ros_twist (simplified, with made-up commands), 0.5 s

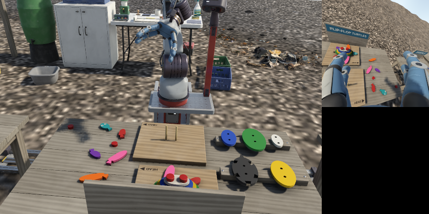R 624 -79 433, 82 -39 -42, -22 -89 40, 126, tips 18 -74 147, 18 74 147, -18 74 147, -18 -74 147. Camera 1655 -11 752, -87 -4 -49, -5 100 2

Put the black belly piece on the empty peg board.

twist: {linear: {x: -0.003, y: 0.251, z: 0.000}, angular: {x: 0.00, y: 0.00, z: 0.40}}
gripper: {position: 0.126}
thumb: {thumb_x: 0.000, thumb_y: 0.000, thumb_z: 0.000}
index: {index_x: 0.000, index_y: 0.000, index_z: 0.000}
middle: {middle_x: 0.000, middle_y: 0.000, middle_z: 0.000}
ring: {ring_x: 0.000, ring_y: 0.000, ring_z: 0.000}
